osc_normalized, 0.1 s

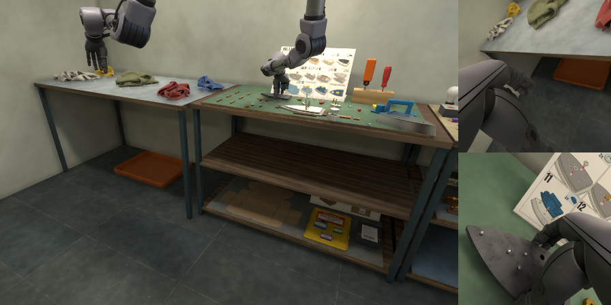R 452 -440 812, 0 0 -100, 57 -82 0, 79, tips 14 1 125, 25 93 126, 5 96 125, -11 40 61, -27 38 56. L 592 425 984, 0 0 -100, -100 0 0, 96, tips 15 12 123, 26 -105 124, 5 -106 125, -16 -106 122, -40 -102 103. Base. Camera -704 487 1141, 80 -42 -43, -47 -88 1

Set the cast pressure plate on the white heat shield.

[-0.002, 0.001, 0.046, 0.000, 0.000, 0.000, -0.34, 0.000, 0.000, 0.000, 0.000, 0.000, 0.000, 0.000, 0.000, 0.000, 0.000, 0.000, 0.000, 0.000, 0.000, 0.000, 0.000, 0.000, 0.000, 0.000, 0.000, 0.000, -1.00, 0.000, 0.000, 0.000, 0.000, 0.000, 0.000, 0.000, 0.000, 0.000, 0.000, 0.000, 0.000, 0.000, 0.000, 0.000, 0.000, 0.000, 0.000]
